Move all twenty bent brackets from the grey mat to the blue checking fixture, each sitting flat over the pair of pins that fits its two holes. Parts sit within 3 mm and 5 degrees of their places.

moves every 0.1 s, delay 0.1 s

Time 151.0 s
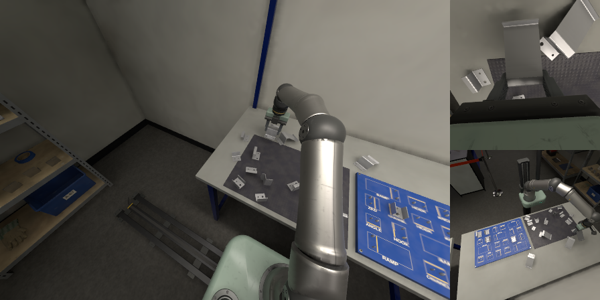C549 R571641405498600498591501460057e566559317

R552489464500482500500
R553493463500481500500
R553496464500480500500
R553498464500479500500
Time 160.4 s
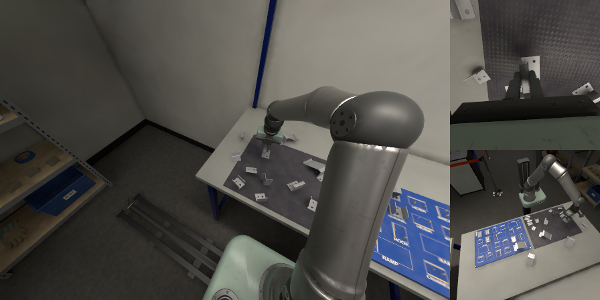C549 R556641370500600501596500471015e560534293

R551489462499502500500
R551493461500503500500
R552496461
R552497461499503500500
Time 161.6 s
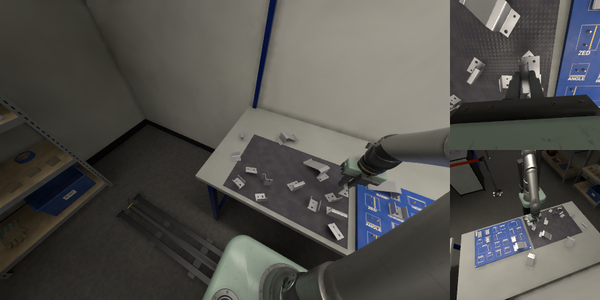C549 R626637319500600500591500459015e577524265

R552502461500502500500
R552503461500502500500
R552505461500503500500
R551507462
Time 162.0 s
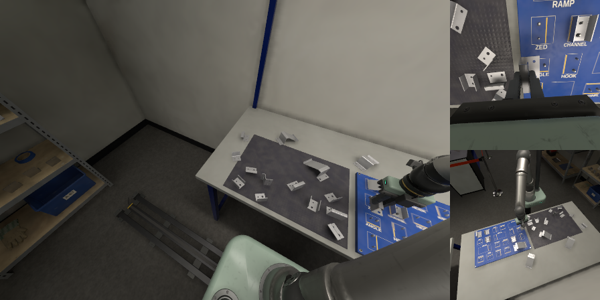C549 R650638301499600500589501455015e588528262

R546510466500502499500
R539513471
R525517481
R513518490
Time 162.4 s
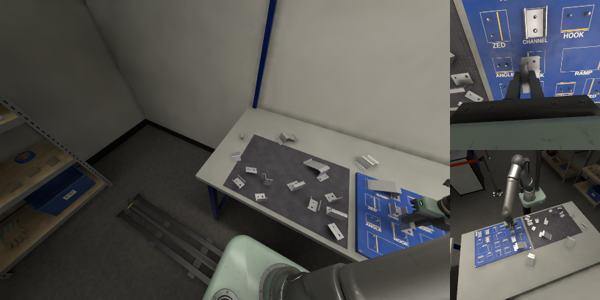C549 R667644289500600501589501454015e599533260

R504511497
R501503499
hold
R500499500500501500500
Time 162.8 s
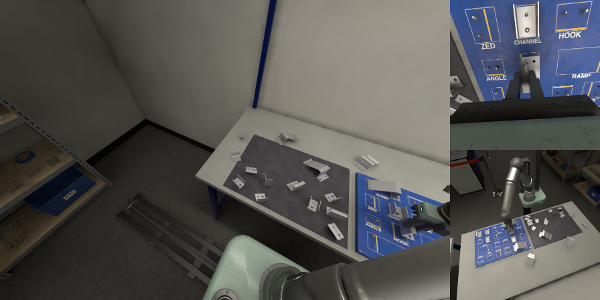C549 R668647288500600500589500454015e601535261

hold
hold
R500506501499500500500
R499512500
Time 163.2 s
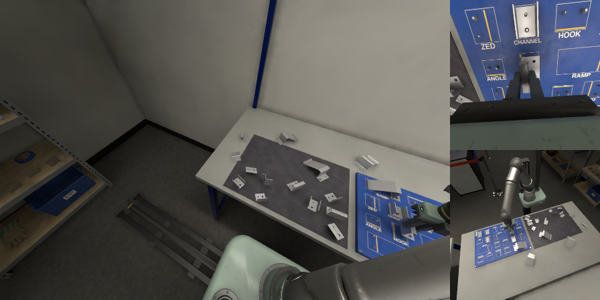C549 R668648288500600500588500453015e601535261

R499512500
R500509500
R500508500
R500507500
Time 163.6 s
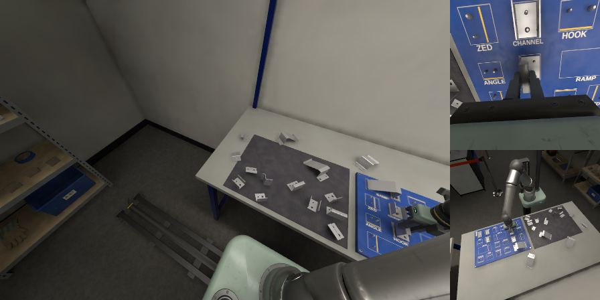C549 R668653288500600499588500453015e603537262

hold
hold
R500501500500500500512
hold
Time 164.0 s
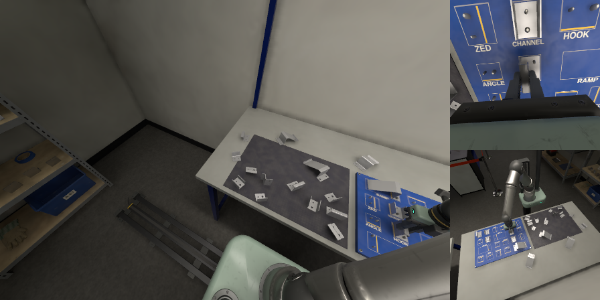C549 R668653288500600500588500453015e603537262

hold
hold
R500497500
R500486500
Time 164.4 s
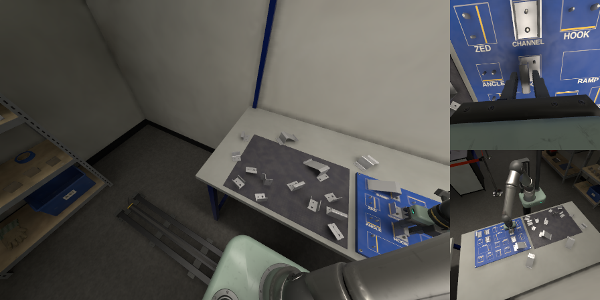C549 R668653288500600500588500453027e603537262

R497475502
R485470508500499500500
R470471515500498500500
R456480521500498500500
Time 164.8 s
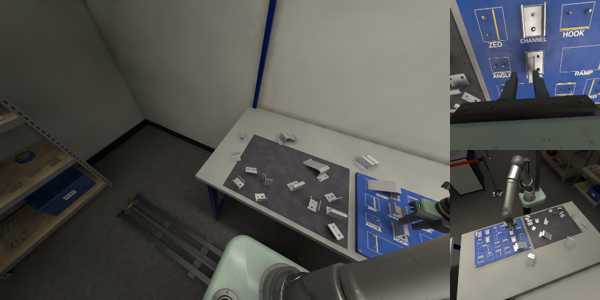C549 R661641291500600500589500454027e594530260

R448492525500497501540
R445498527500496501540
R444500527500496500537
R444501527500496500500
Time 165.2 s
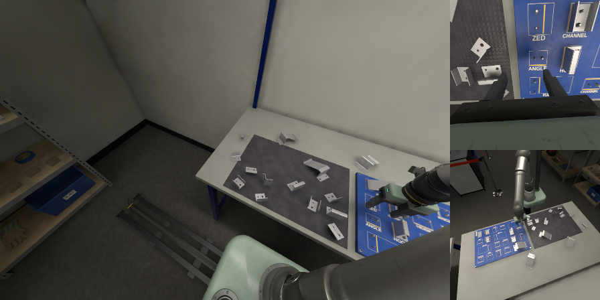C549 R637639303500600500591500459067e579524260

R445502528500496500500
R445502527500495501500
R444502527500495501500
R444503527500496500500
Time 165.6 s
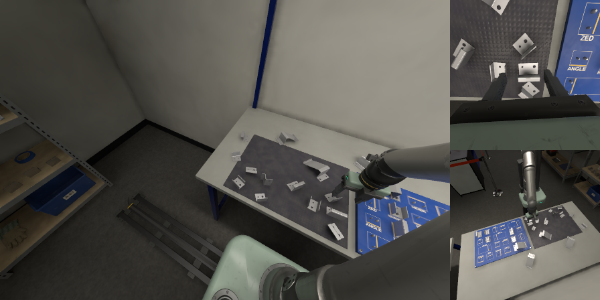C549 R612640315500600500594500466072e569521261

R444502527500495500500
R445502527500495501500
R445502527501495501500
R445502527501495501500
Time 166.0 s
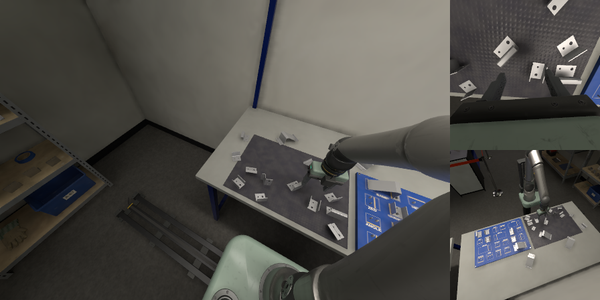C549 R586641326500600500596500473072e563521264

R444502527500496500500
R444503527500496500500
R444503527500496501500
R445503527500496501500e495507521
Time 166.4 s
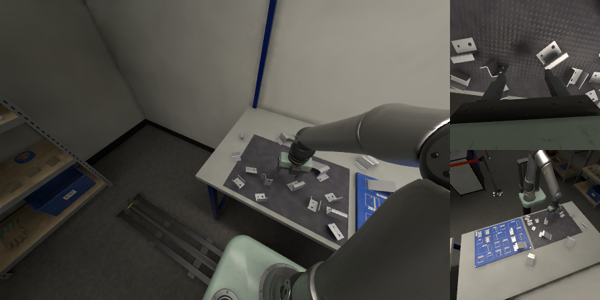C549 R561642338500600500598500479072e559522271

R446504527501496500500e494508523
R450504524501497500500
R456505521500498500500
R470508515
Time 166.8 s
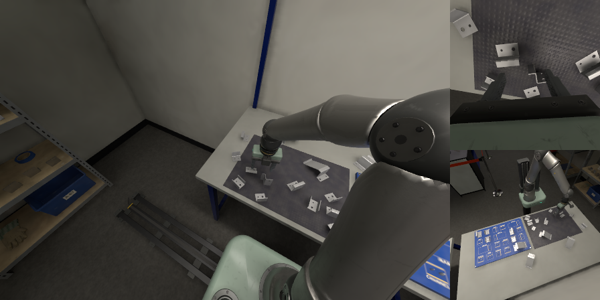C549 R538644348501600500599499483072e555526281

R483509508500499501500
R493505503
hold
hold
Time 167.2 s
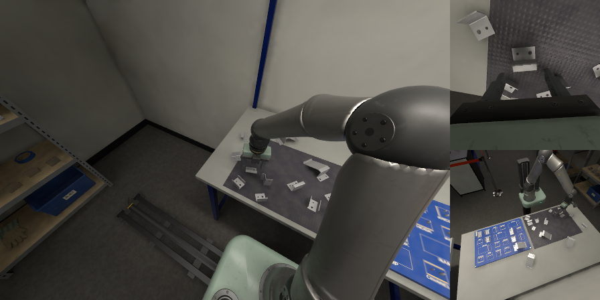C549 R534646350500600500599500484072e554528285

R501500500
hold
hold
R500510500
R500521501
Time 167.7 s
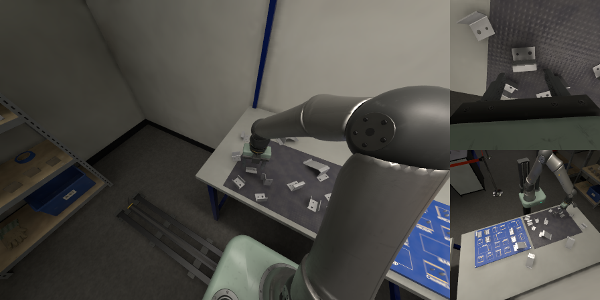C549 R534647351500600500599500484072e554529286

R500526501
R500525500
R499521500
R500516501501500500500
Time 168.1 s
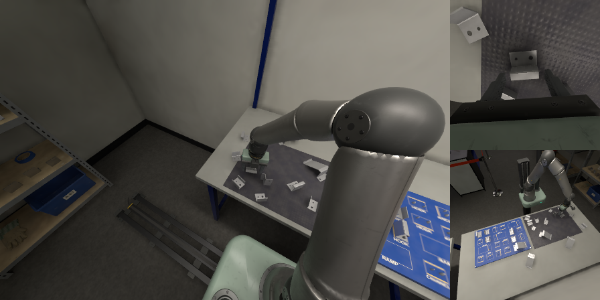C549 R534658351500600500599500484072e553533293

R500508500
hold
R500500500
R500500500500500500470
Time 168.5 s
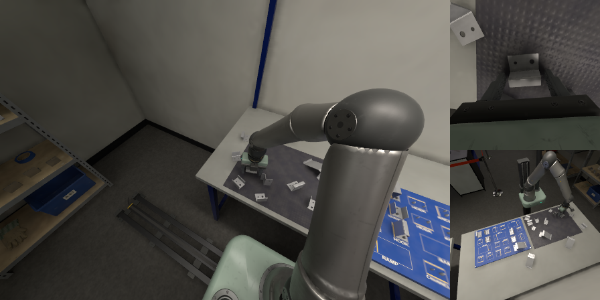C549 R534661351500600501599500484072e553534294

hold
hold
hold
hold
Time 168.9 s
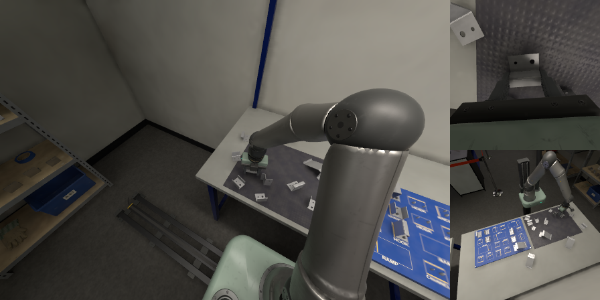C549 R534661351500600501599500484053e553534294

hold
R500488501
R501473500
R508460497500497500500
R518455495499494500500
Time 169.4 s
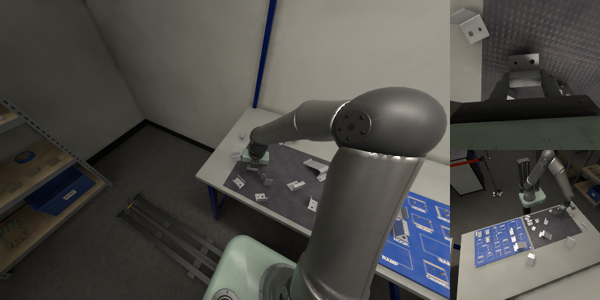C549 R535650350500600501599500486053e554529287

R533462490499491500500
R548475486500489500500
R556486483500487500500
R558494483500485500500
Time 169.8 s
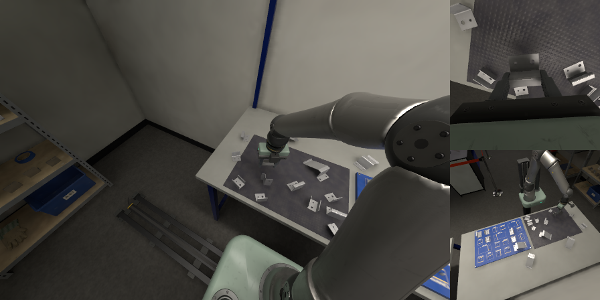C549 R555638345500600501600500503053e559523273

R558499483499484500500
R559501483500484499500
R558502483500483499500
R557502483500483500500
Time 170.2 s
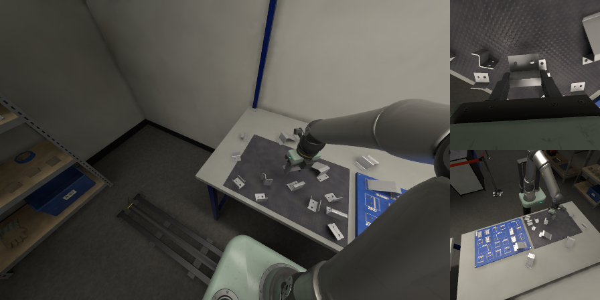C549 R581638338500600501596500528053e567523268

R558502483500482500500
R558502483500482499500
R558502483500482499500
R558503483500482499500
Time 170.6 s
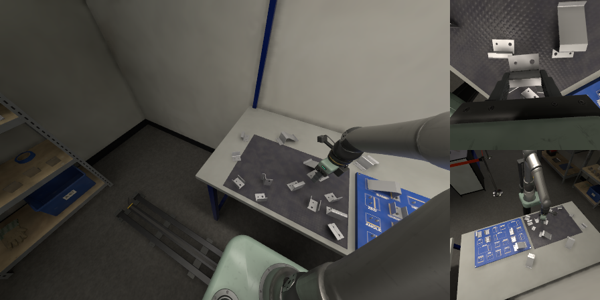C549 R607639331499600500585500553053e576524266

R558503483500483500500
R558504483500483500500
R558505483500483499500e533513493
R557505483500484499500
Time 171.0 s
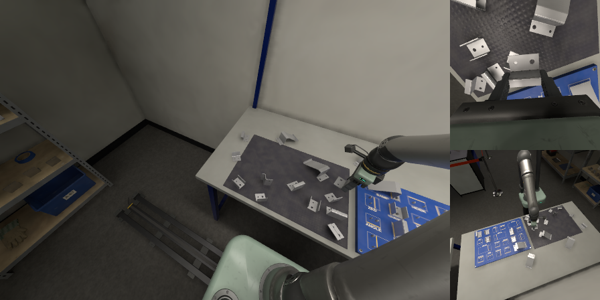C549 R633641323499600500568500574053e590529264

R558507483500486500500
R556510484500487500500
R550513485500489499500
R541515488500492499500
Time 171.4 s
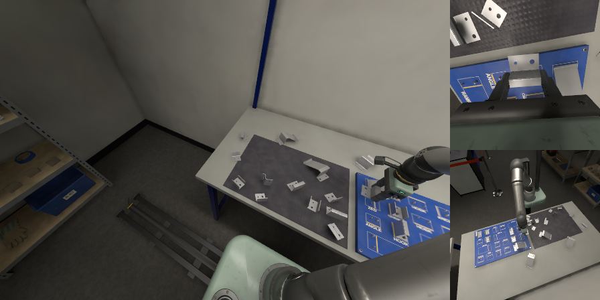C549 R658645316499600500551501586053e604538262

R526517493501495499500
R512517497
R503510499500499500500
hold
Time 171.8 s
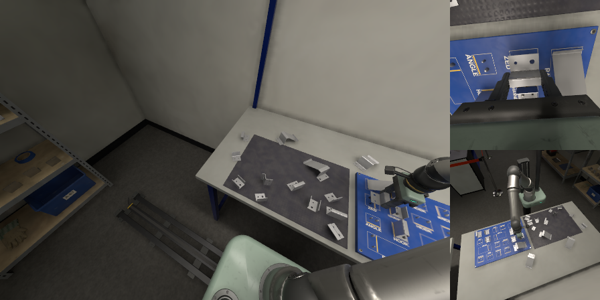C549 R666651314499600500547500588053e611543262

hold
hold
R500506500
R500511500500500499500
R500512501
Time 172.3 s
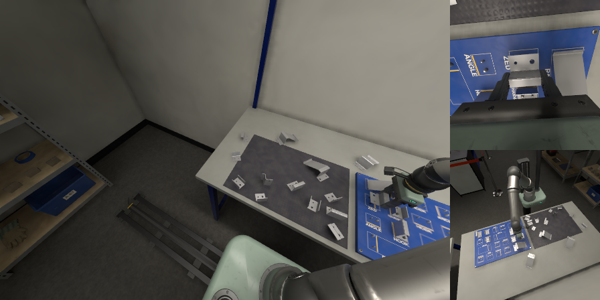C549 R666653314499600500547500588053e612544263

R500510500
R500508500
R500506500
hold
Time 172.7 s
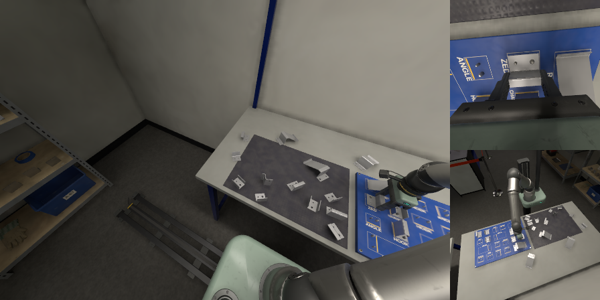C549 R665657314500600500547500588053e613545264

hold
hold
R500500500500500500512
hold
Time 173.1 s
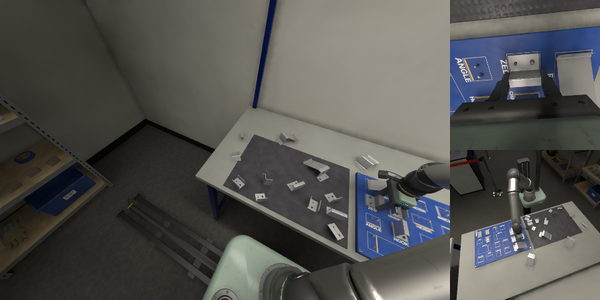C549 R666658314500600500547500588065e613545264

hold
hold
R500493500
R500481500
R490471502500501500500
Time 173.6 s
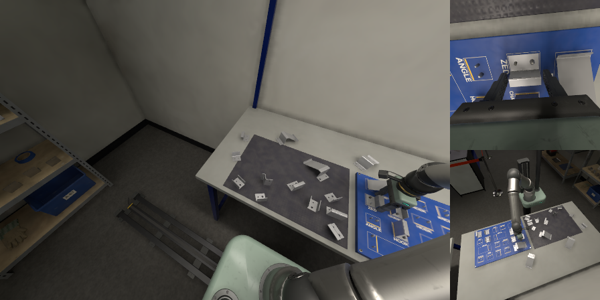C549 R665655314500600500547500588065e611544263

R473466505500502500500
R456470508500502500500
R445481510500503500500
R441491510500504501493
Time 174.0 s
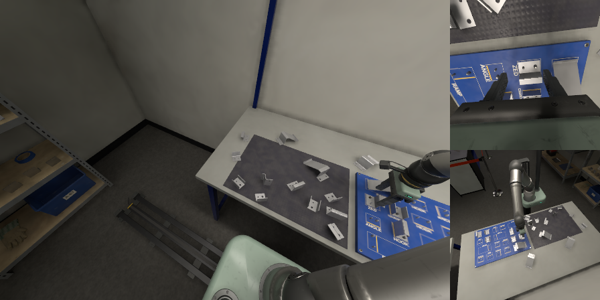C549 R651642317501600501549499587065e597532261

R439496510500504501500
R439498510499504500500
R438500511499505500500
R439501511500505501500
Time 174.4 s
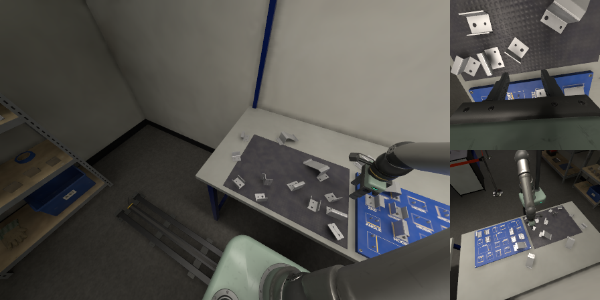C549 R624640321501600500555500584058e582525262

R439501510500505501500
R439502510500505500500
R439502511500505500500
R439501511500504501500
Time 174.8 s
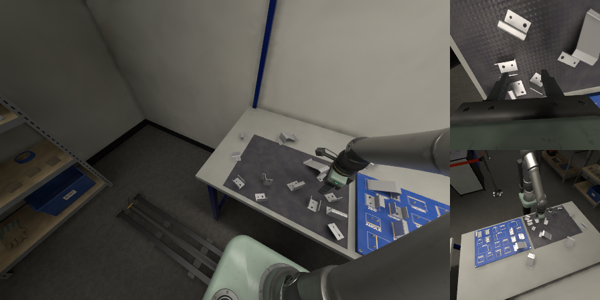C549 R596641325501600500562499579058e570522262

R439501511500504501500
R439502510500505500500
R438502510500505500500
R439501511500505501500
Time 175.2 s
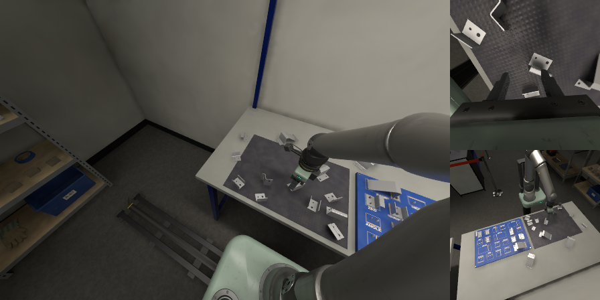C549 R572642329501600500566499575058e564521263

R439502511500504501500
R439503511500504501500
R439503511500504500500
R442503510500503500500
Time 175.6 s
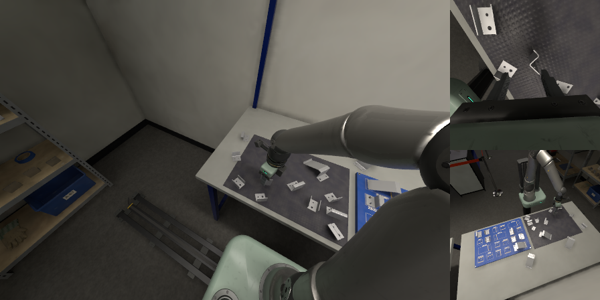C549 R541643334501600500572499569058e557522271

R447503509501503501500
R460505507
R475509504
R487508502
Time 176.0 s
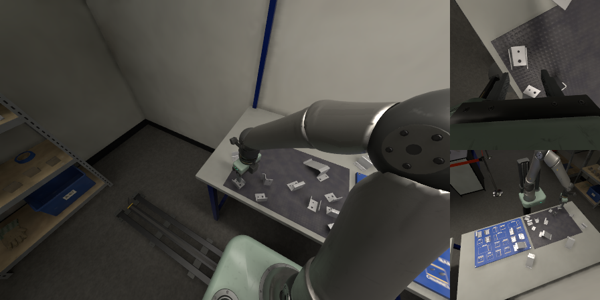C549 R520645337501600501574499567058e552525279

R495503501500500500500
hold
hold
R501501500
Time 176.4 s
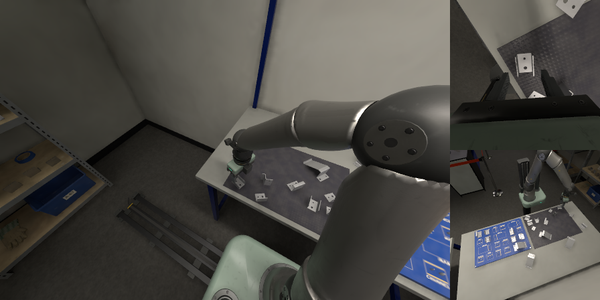C549 R518646337501600501574499567058e552526280

R501506500
R500515500
R500523500
R500526501
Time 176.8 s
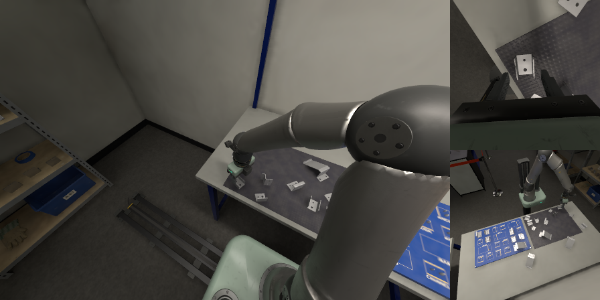C549 R518653337501600500574499567058e551528285

R500524501500500501500
R500519500
R501512500
hold
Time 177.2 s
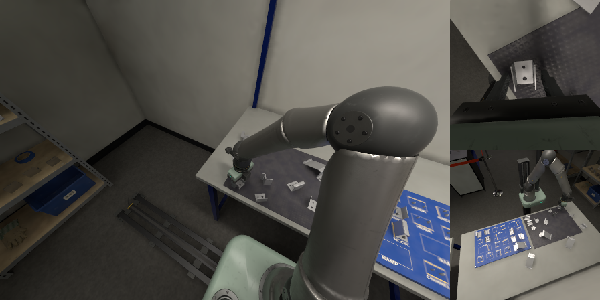C549 R518661337500600500574500567058e551532291

R500501500
R500500500500500500470
hold
hold
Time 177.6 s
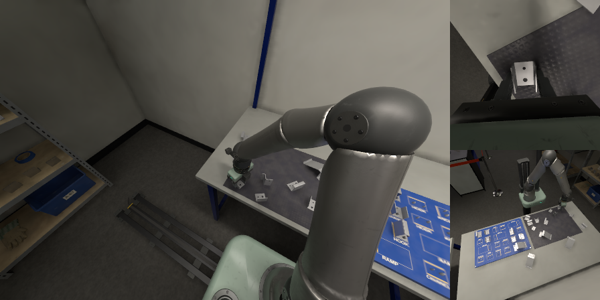C549 R518661337500600500574500567039e551532291

hold
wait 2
R503487499
R508473497
R524467490500499500500
